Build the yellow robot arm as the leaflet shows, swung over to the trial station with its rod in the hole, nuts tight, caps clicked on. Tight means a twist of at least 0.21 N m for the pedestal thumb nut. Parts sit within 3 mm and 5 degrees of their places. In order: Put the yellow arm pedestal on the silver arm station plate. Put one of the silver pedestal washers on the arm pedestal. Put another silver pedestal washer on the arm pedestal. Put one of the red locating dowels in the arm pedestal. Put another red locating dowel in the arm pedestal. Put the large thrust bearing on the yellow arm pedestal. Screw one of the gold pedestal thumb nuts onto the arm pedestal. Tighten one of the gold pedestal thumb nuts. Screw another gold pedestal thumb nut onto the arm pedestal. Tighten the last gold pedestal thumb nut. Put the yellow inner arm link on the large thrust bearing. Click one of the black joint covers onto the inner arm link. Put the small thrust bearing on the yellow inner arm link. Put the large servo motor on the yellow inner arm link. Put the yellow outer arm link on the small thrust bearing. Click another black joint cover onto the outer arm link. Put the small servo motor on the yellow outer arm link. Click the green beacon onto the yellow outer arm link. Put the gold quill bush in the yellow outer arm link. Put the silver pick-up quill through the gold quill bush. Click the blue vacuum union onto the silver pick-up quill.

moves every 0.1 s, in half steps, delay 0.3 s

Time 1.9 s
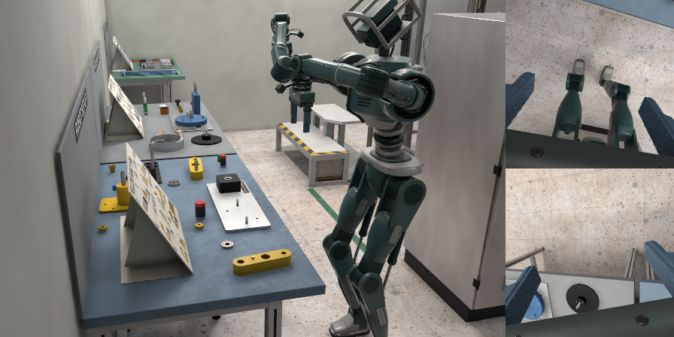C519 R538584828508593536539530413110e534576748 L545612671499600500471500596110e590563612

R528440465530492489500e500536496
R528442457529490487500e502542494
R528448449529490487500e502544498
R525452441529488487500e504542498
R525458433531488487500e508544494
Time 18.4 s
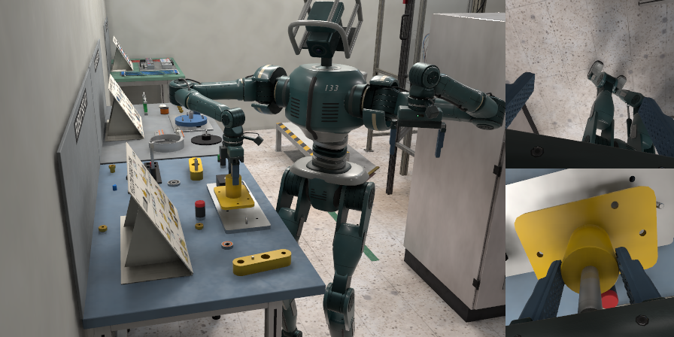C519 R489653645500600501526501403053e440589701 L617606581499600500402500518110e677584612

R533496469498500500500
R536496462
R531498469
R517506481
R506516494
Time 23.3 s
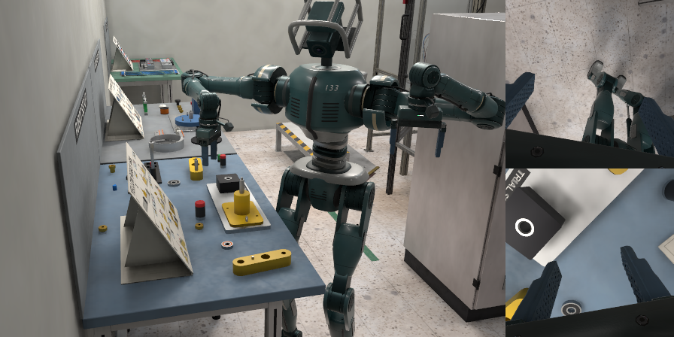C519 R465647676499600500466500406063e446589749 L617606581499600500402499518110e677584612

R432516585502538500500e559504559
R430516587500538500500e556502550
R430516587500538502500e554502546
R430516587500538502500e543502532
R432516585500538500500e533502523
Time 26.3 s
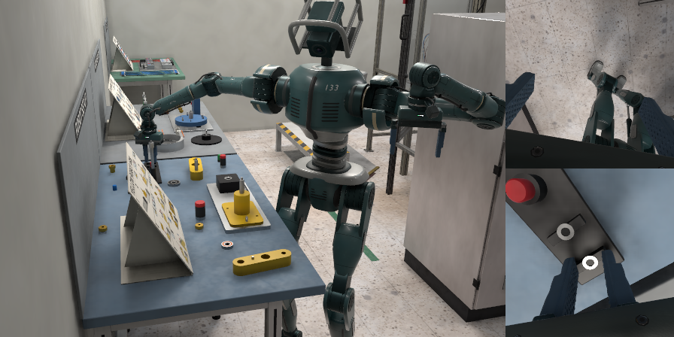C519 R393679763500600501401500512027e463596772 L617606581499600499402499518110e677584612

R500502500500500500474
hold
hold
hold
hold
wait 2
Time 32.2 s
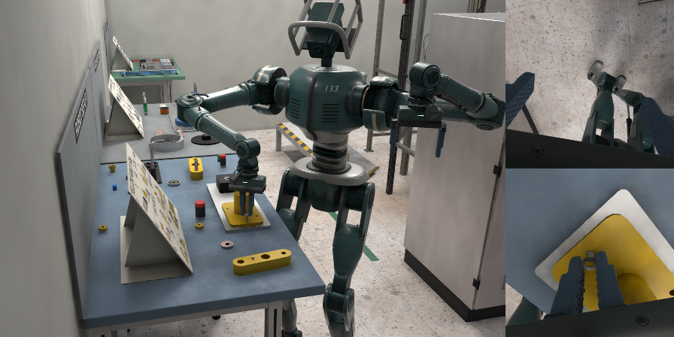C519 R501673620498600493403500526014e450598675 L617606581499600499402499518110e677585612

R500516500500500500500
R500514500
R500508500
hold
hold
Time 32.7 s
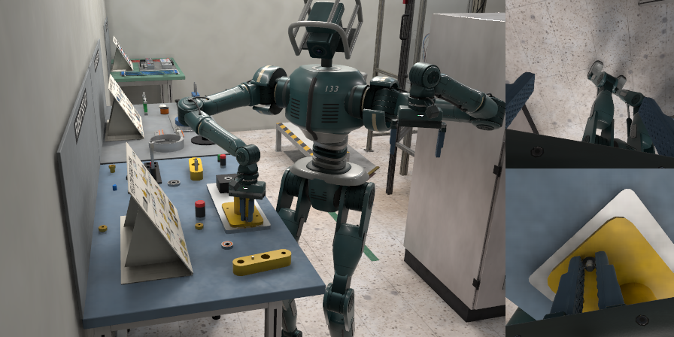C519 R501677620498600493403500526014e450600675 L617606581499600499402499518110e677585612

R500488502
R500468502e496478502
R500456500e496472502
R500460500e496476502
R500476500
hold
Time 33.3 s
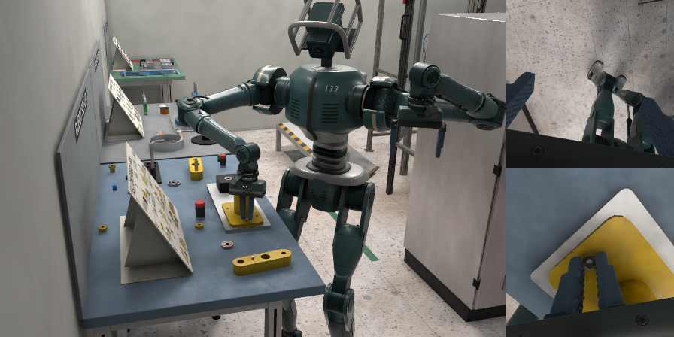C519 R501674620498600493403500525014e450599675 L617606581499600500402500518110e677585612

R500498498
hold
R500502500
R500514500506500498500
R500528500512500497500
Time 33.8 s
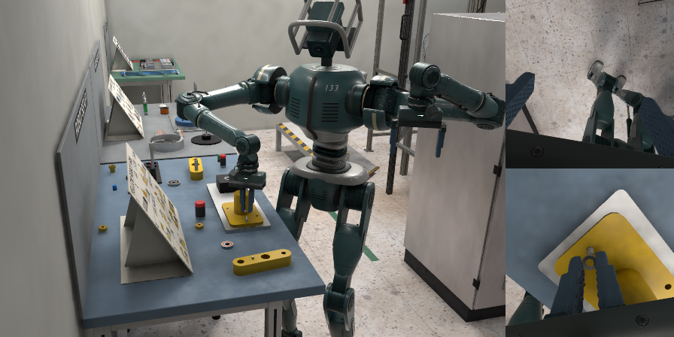C519 R501669620498600493403500526014e450595676 L617606581499600499402499518110e677584612

R500530500510500498500
R500526500
R500520502
R500518502
R500516500
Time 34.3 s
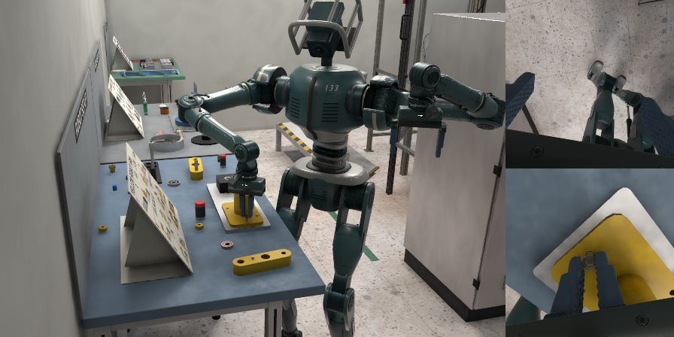C519 R501674620500600499403500525014e451598674 L617606581499600499402499518110e677584612

R500514500
hold
hold
hold
R500506500500500500510
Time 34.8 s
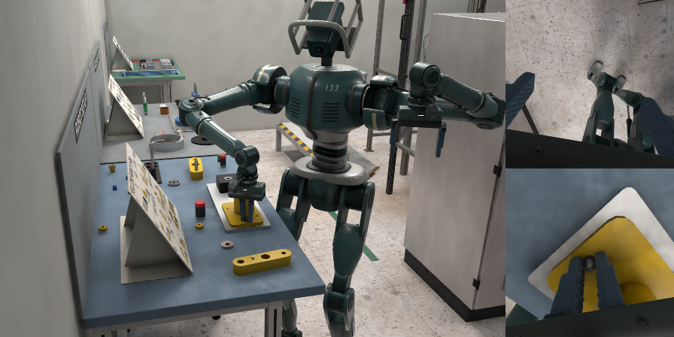C519 R501678620500600499403500525014e451600674 L617606582499600499402499518110e677584612

hold
hold
hold
R496496502
R496478502
R498458500
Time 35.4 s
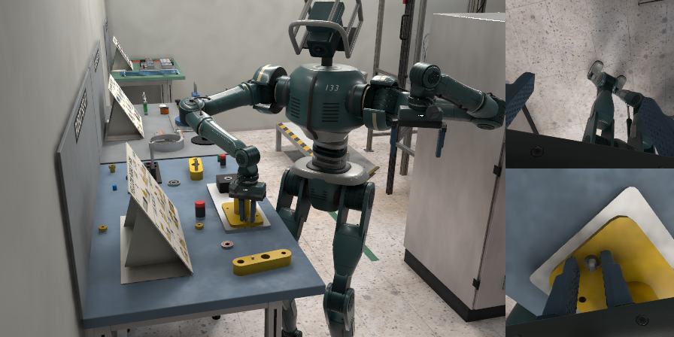C519 R502678620500600499403500525023e452600673 L617606582499600499402499518110e677584612

R500448498
R500446500
R500446500
R498448504
R494448508
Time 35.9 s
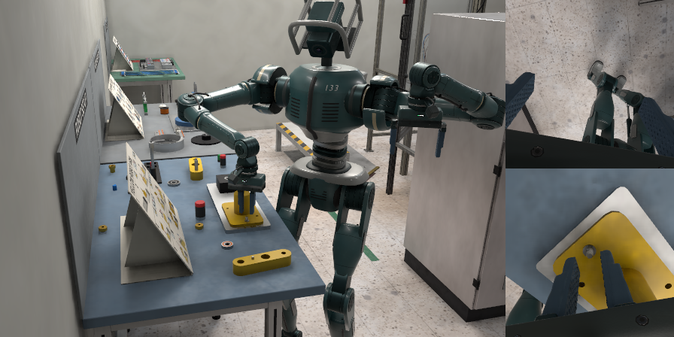C519 R501669620500600499403500525024e450597674 L617606582499600499402499518110e677584612

R487444517e487464521 Le500500502
R477436529
R464434546502498500500
R453438562
R443456573
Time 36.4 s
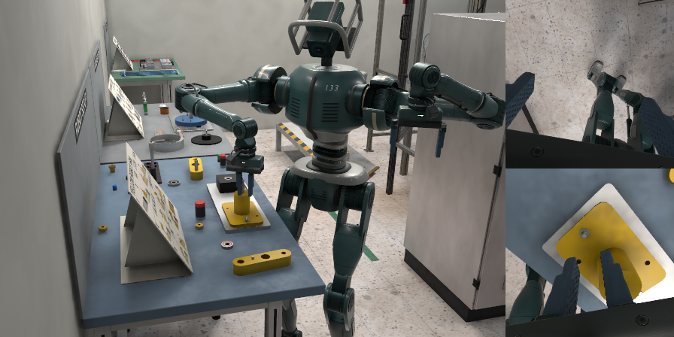C519 R499654623500600499403500525024e448589677 L617606581499600499402499518110e677584612

R437482581502498500500
R436504585
R434512585500498500500
R434516585500498500500
R434516587502496500500
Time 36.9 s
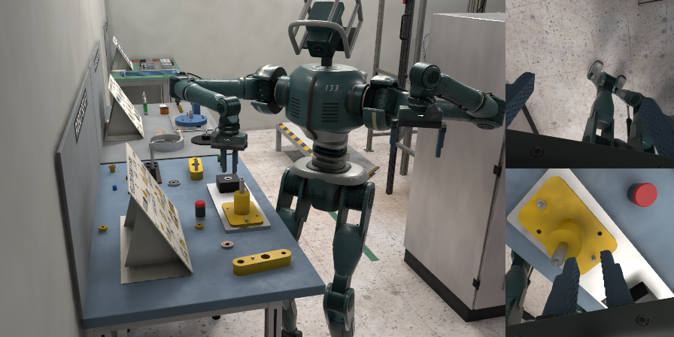C519 R485643641500600499403500524024e440583699 L617606581499600500402499518110e677584612

R434516587
R434514585502498502500
R434514585500498502500
R434516585
R434516585502498500500
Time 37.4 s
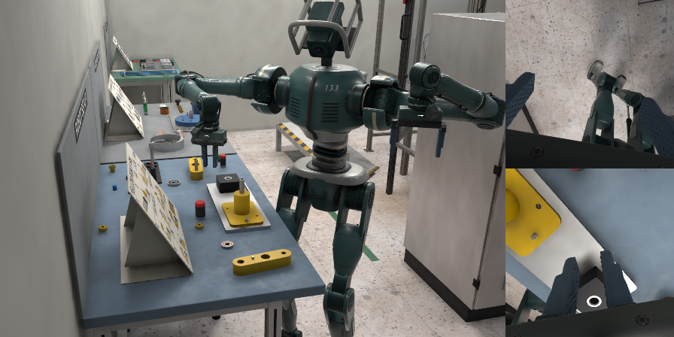C519 R466647664500600500402500522024e440588732 L617606581499600500402499518110e677584612

R434514585e554510586
R436514585502498500500e555512576
R434514585500496500500e557512570
R434516585e553504558
R434516585502498502500e546502546
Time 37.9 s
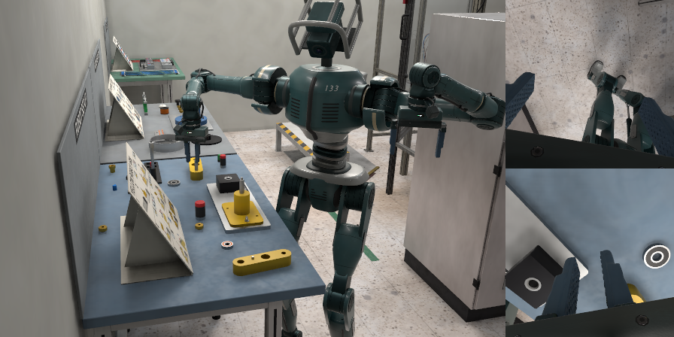C519 R448651687500600500402500520024e452590760 L617606581499600499402499518110e677584612

R434516585502498502500e540506534
R434514585
R436516585500498500500
R436520585
R436522583502496502500e514506509
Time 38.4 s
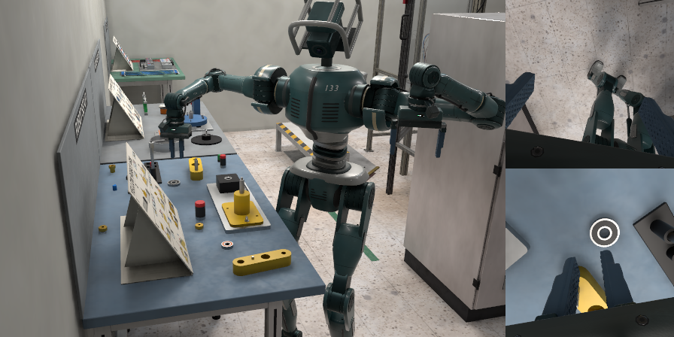C519 R430655710500600500402500517024e465592775 L617606581499600500402499518110e677584612

R436526583
R436528583
R436532585500498500500
R437532579e488508491
R441532573502498502500e483510487
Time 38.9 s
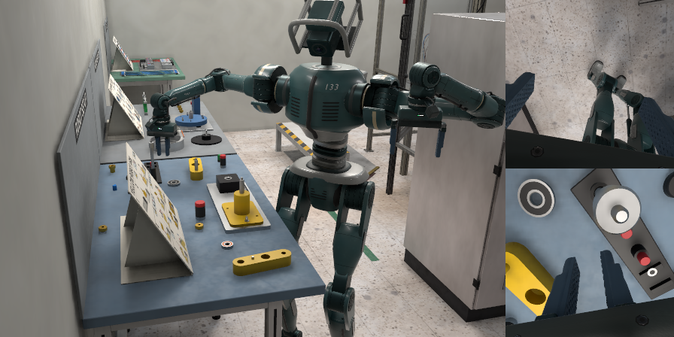C519 R412660732500600501401500515024e470592779 L617606582499600499402499518110e677584613

R453528560502498502500
R466522544
R479514525
R490506510
R498500502500498500500
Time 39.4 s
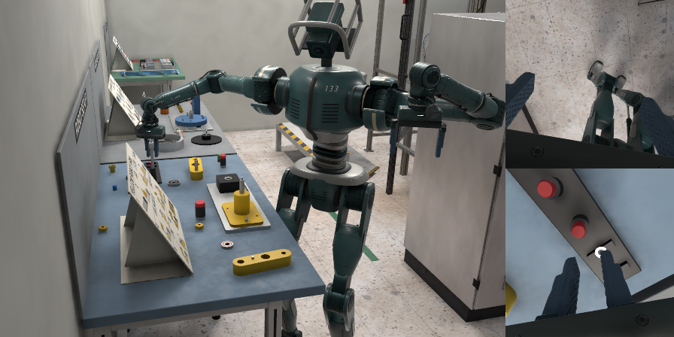C519 R397669751501600501401500514024e467594776 L617606581499600499402499518110e677585612

R500500500
hold
hold
R502516500
R502530498
R500534498
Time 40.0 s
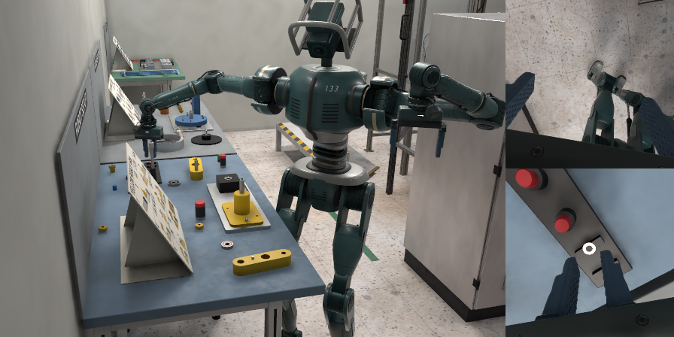C519 R396670754500600501401500513024e465594774 L617606581499600499402499518110e677585612

R498532500
R500528500
R500522500
R500512500
hold
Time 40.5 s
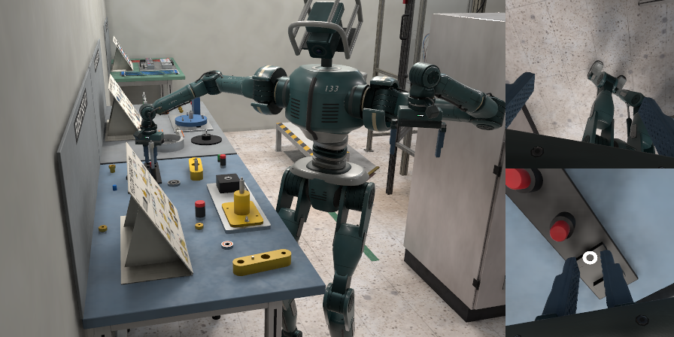C519 R396677753500600501401500513024e463594773 L617606581499600499402499518110e677585612

hold
R500504500502500500476
hold
hold
hold
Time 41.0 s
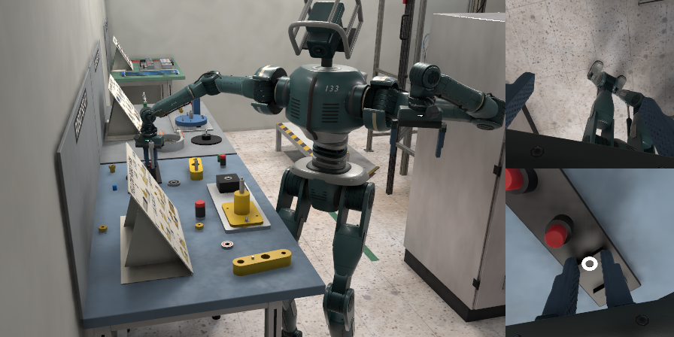C519 R396679753500600501401500513024e462594772 L617606581499600499402499518110e677585612

hold
hold
R500486500e510506508
R500466500
R504452494498502500500
R512452489
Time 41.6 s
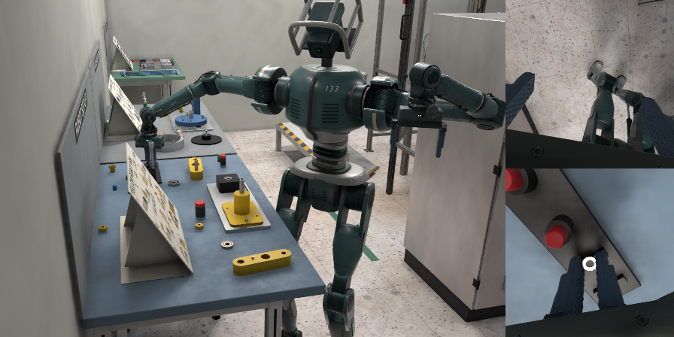C519 R396679753500600502401500513014e462594772 L617606581499600499402499518110e677585612

R527456473
R542464456
R557470439500502500500e527496521
R567476429500504500500e523498517
R569478423e517500511
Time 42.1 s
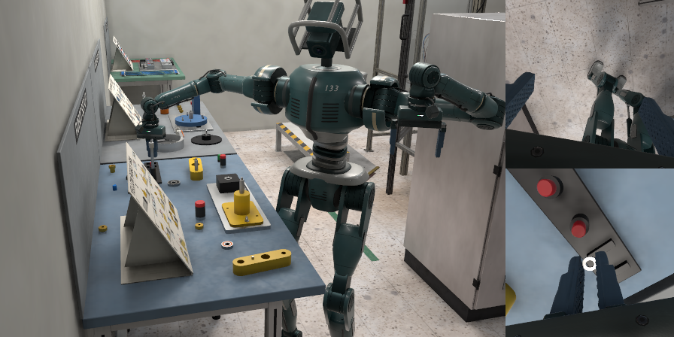C519 R400667749500600501401500514014e467593776 L617606582499600499402500518110e677584612

R571478423500502498500e510498508
R573482421500504498500e504496504
R575488423500504498500e498502498
R573498423
R573506421498502498500
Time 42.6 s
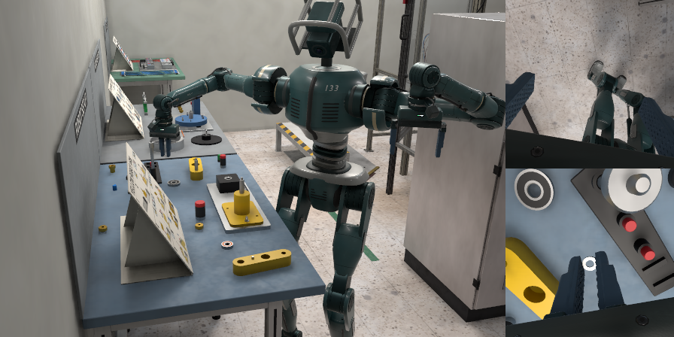C519 R418661730499600502401499516014e472592780 L617606582499600499402500518110e677584612

R575510421500504498500
R573510421e463500472
R573512423500502500500e458506466
R573510423498504500500
R573510421
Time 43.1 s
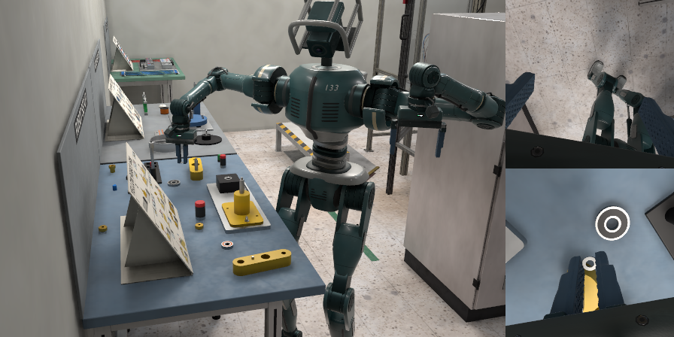C519 R438661709500600502402499519014e468591777 L617606581499600499402500518110e677584612

R573510421500502498500
R573510421500504498500
R573510423
R575510423
R573510423500504500500
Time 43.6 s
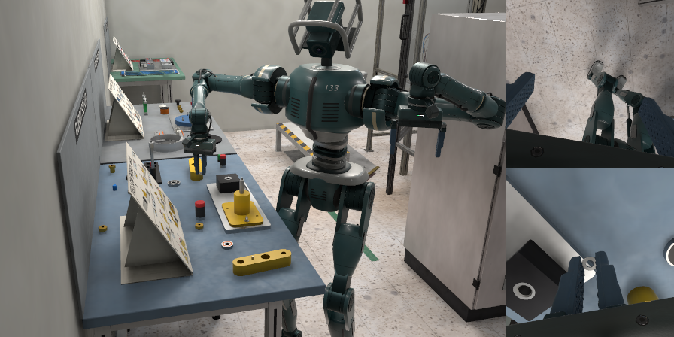C519 R458664688500600502402499521014e454591763 L617606581499600499402500518110e677584612

R573508421e458498370
R573510423498504500500e474502365
R569508425e486502370
R565508433500502498500
R550506448500502498500
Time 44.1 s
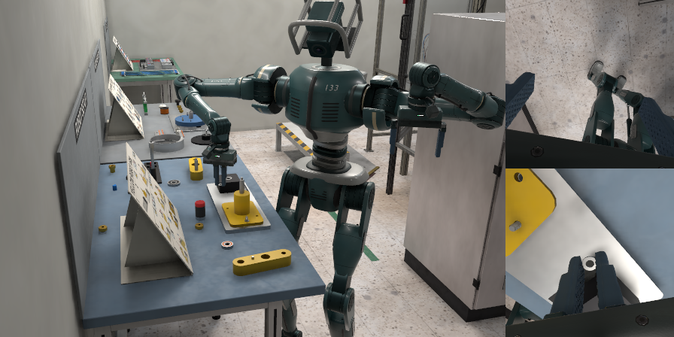C519 R478667667499600502403499524014e440591732 L617606581499600499402500518110e677584612

R532504465
R515502483
hold
R500500498
hold
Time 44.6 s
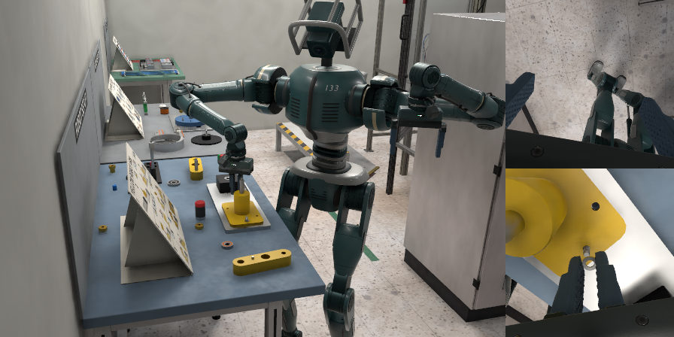C519 R492669654500600502403500526014e439593704 L617606581499600499402500518110e677584612

R500502500
R500512502
R500524504
R500528502
R500524500
R500520500
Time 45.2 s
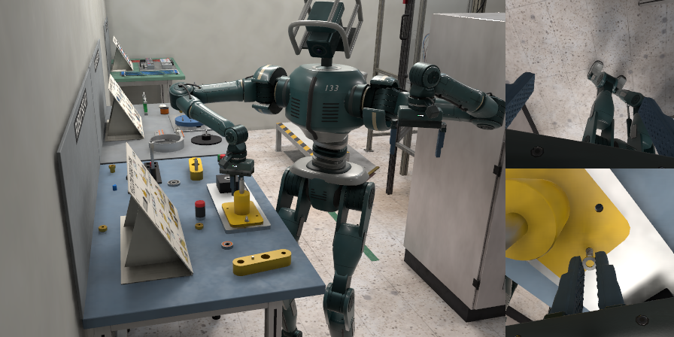C519 R492670653500600501403500526014e439593703 L617606581499600499402499518110e677584612

R500518502
R500516500
R500512500
R500508500
hold
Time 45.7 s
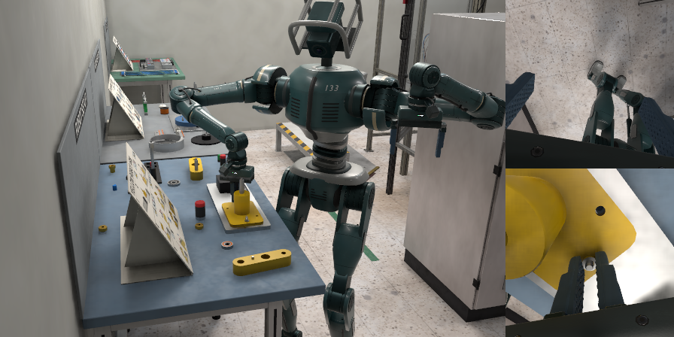C519 R492676654500600501403500526014e440596702 L617606581499600499402499518110e677584612

hold
R500502500500500500510
hold
hold
hold
R500490500
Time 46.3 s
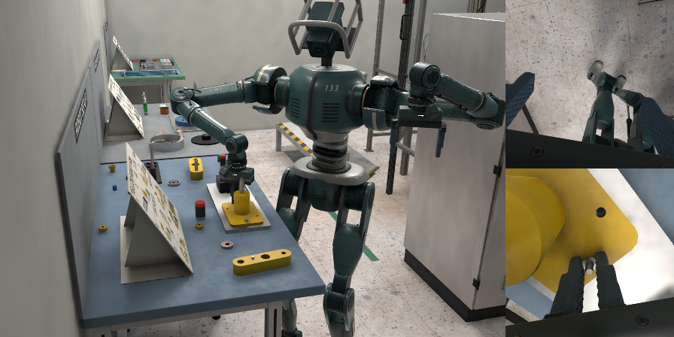C519 R492677654500600501403500526015e440597702 L617606582499600499402499518110e677584612

R500472500
R500456500
R498448502e496472510
R490450508e495472522
R479452517e494474540
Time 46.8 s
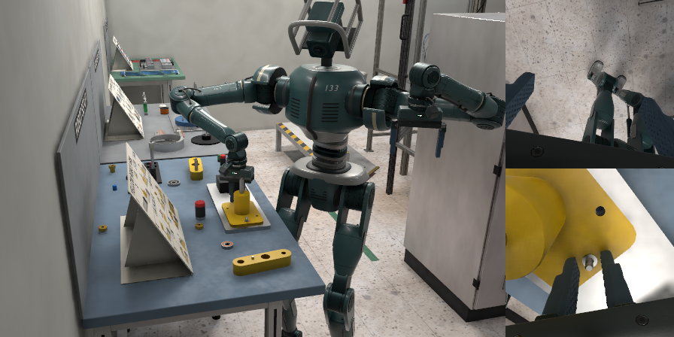C519 R492675654500600501403500526024e439596703 L617606581499600499402500518110e677584612

R461458534e493478568
R440466553e497486604
R427472565e506494630
R421472570e518498635
R419470570
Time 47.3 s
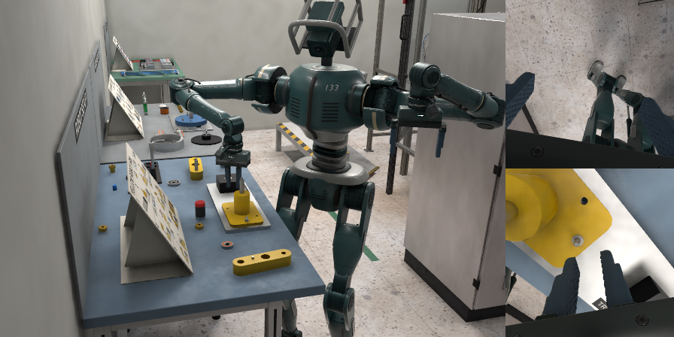C519 R487662658500600501403500526024e438589712 L617606581499600500402499518110e677584612

R421470570
R421472570
R419472572e556516598
R419472570500502502500e554520580
R421472570e551520566
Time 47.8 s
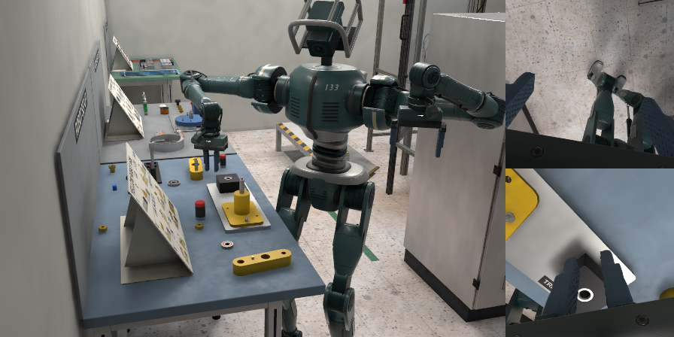C519 R466654676500600501403500526024e445589747 L617606581499600500402499518110e677584612

R421470570e546516554
R419470572e540512542
R419472570e531508531
R419472570e523506521
R419470568e517504515
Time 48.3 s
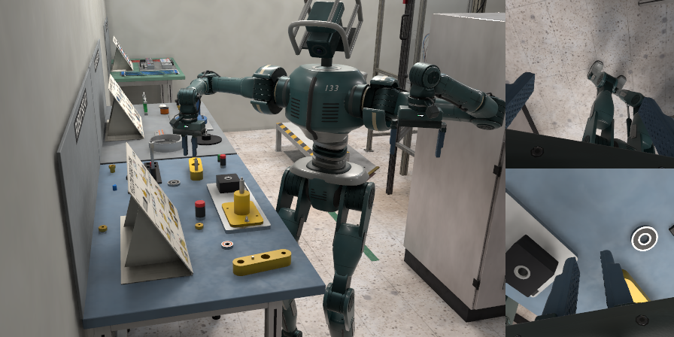C519 R444646694500600501404500527024e459594769 L617606581499600499402499518110e677584612

R421472570e508504506
R421484570e504506502
R423500565
R432532557
R450568542
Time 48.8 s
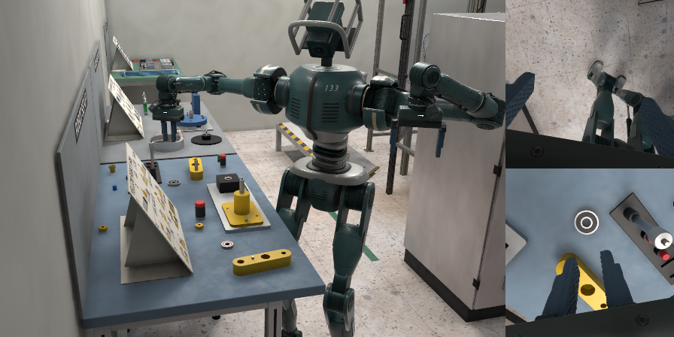C519 R423638713500600501404500527024e465596774 L617606581499600499402499518110e677584612

R461590532
R465594528e494506494
R471580523
R479558517
R488534511
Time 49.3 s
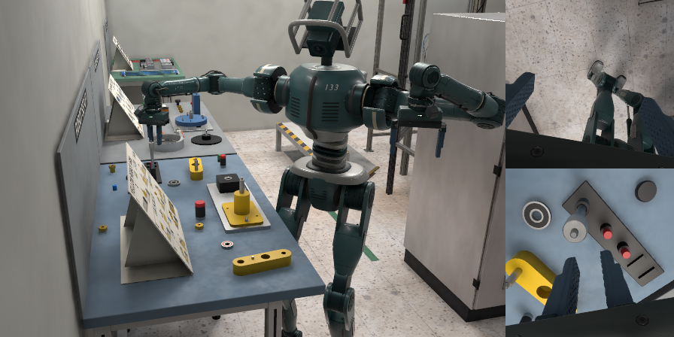C519 R407649727501600501404500527024e465595775 L617606582499600499402499518110e677584612

R496514504
hold
hold
R500520498500498500504
R500538496
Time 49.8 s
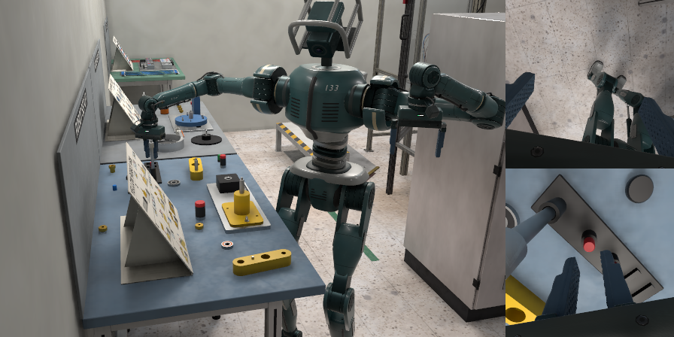C519 R402663731500600501404500527024e464596773 L617606581499600499402499518110e677584612

R500544496
R500542500
R500536502
R500526500
R500514500
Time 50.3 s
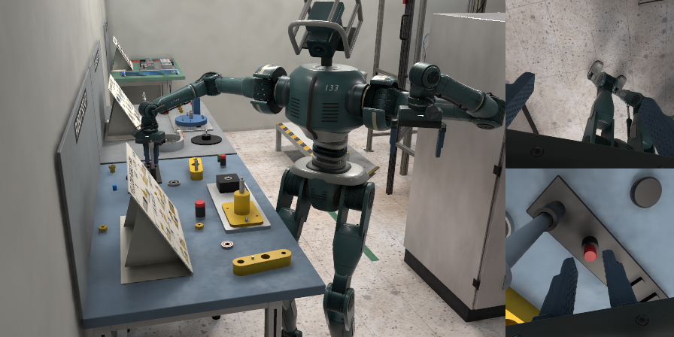C519 R402669731500600501403500526028e462595772 L617606581499600499402500518110e677584612

hold
hold
R500500500
R500500500500500500472
hold
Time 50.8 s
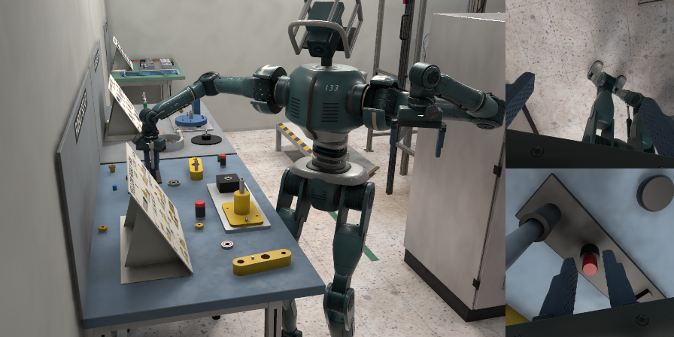C519 R402675731500600501403500526028e461595771 L617606581499600499402499518110e677584612

hold
hold
hold
hold
R500498500
R500482500e506504506
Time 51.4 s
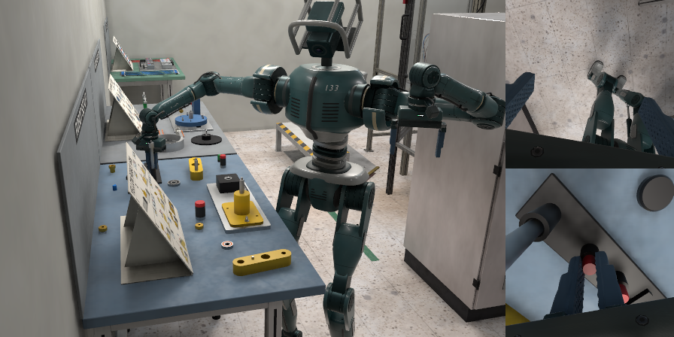C519 R402675731500600501403500526014e461595771 L617606581499600499402499518110e677584612

R500462500e510506510
R500450500e510504510
R504448498e508502508
R512450493502498500500
R525454487502494500500
R553468474500488500500
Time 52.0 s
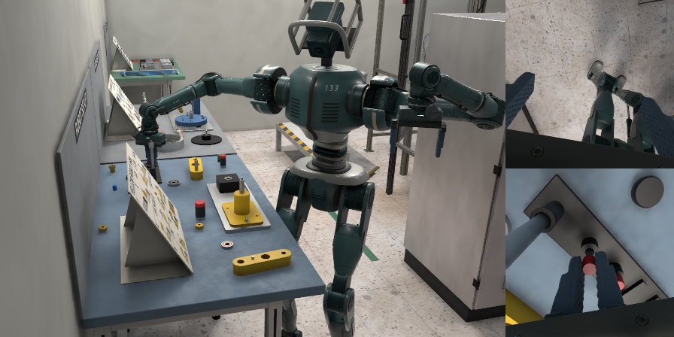C519 R402668731500600501403500526013e463596772 L617606581499600499402499518110e677584612

R578482461500484498500e529508523
R592490454500480498500
R596496448500478498500
R594502442500478498500e510498510
R589508434498478498500e498500500
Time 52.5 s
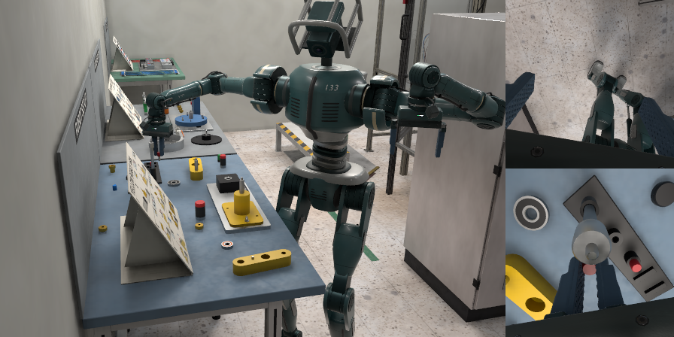C519 R413658725499600502402499518013e468596777 L617606581499600499402500518110e677584612

R587512430498478498500e483500487
R585512426500478498500e469492479
R581512424500478500500e454488462
R579514422500476498500e444490448
R573512419498476498500e437490435
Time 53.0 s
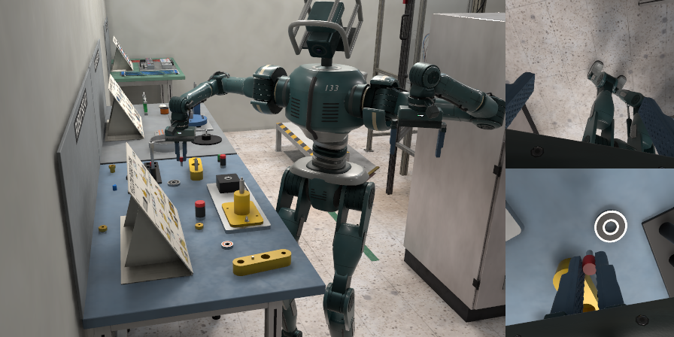C519 R437659710499600501400500498013e469596778 L617606581499600499402499518110e677584612

R570512413498478500500
R566510409500478500500
R562512409500478498500
R556512405500478498500
R552510404498478500500
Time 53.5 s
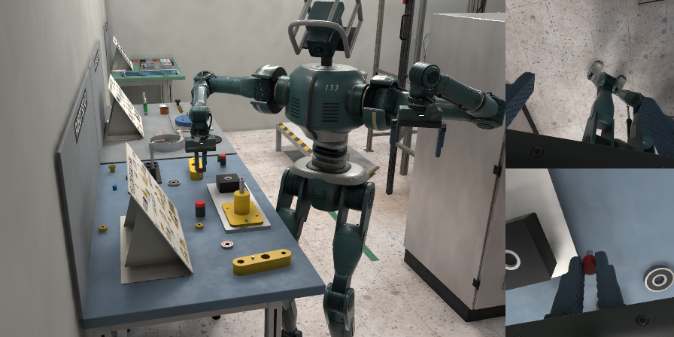C519 R458662688499600501403499476013e453592762 L617606582499600499402500518110e677584612

R548510406498480500500
R542508412498482500500e485490379
R531506431498484498500
R520504453500490498500
R511504477500496500500
